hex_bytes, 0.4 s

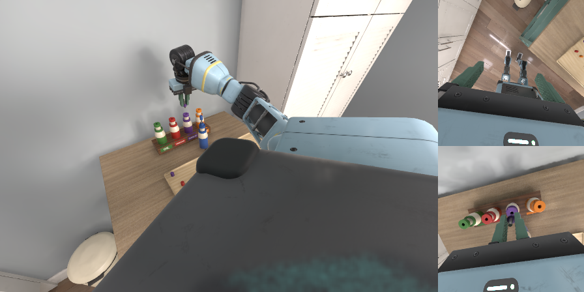R -165 332 679, -15 96 22, 81 -1 58, 16. L -319 147 -52, 0 100 0, 50 0 87, 110. Base. Head -60 42. Camera 1421, 0 67 74, 100 0 0

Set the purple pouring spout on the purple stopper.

8147FA84B800800800FFF800800800800800800000800800800800800
